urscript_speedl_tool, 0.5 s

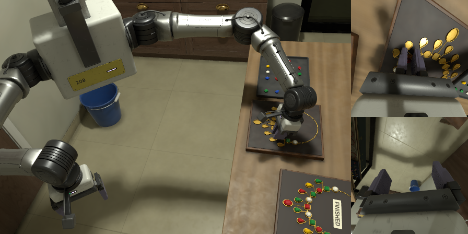R -323 689 367, 0 100 0, -92 0 -40, 94. L 252 891 686, -26 96 0, -1 0 100, 13. Camera 1742, -9 74 67, 99 13 0

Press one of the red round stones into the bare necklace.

speedl(in_tool([0.000, 0.000, 0.000, 0.00, 0.00, 0.00]), a=5) # right
rq_move(0) # right
speedl(in_tool([-0.004, 0.000, 0.017, 0.00, 0.00, 0.00]), a=5) # left
rq_move(255) # left
